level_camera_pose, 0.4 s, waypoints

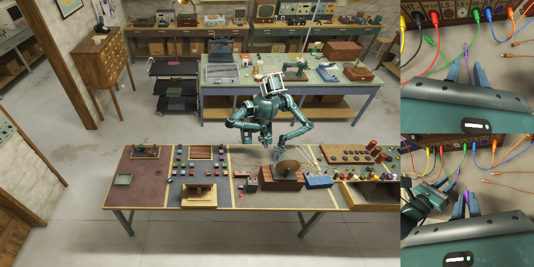R 603 1514 1333, 27 90 -35, -95 19 -24, 11. L 719 1642 1287, -27 76 -58, -91 0 42, 31. Base. Camera 2500, -1 71 71, 100 2 0
R651879583527590465405519476011 L680910572473576442409500542031 B500500500

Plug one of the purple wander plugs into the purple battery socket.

R651879583527590465405519476000 L677922569488576437402500518028
